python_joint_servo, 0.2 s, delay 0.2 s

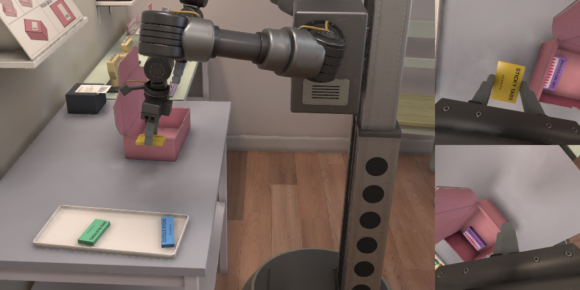R joints 107 38 -108 120 -66 -4 21, 510 -205 149, 24 17 -96, -46 -85 -26, 0. L joints 106 27 -110 114 -72 -3 -4, 511 182 123, 17 -1 -98, -1 -100 0, 49. Torso joints 681. Base. Camera 149 1578 798, 11 -89 -44, -99 -12 -2
right.servo_j([1.874, 0.663, -1.884, 2.099, -1.143, -0.069, 0.366])
right.gripper.move(0.000)
left.servo_j([1.842, 0.463, -1.920, 1.997, -1.249, -0.045, -0.074])
left.gripper.move(0.049)
torso.move(0.681)
base.move(0.000, 0.000, 0.000)

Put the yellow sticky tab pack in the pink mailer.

left.servo_j([1.850, 0.196, -1.942, 1.862, -1.197, 0.002, 0.051])
left.gripper.move(0.047)
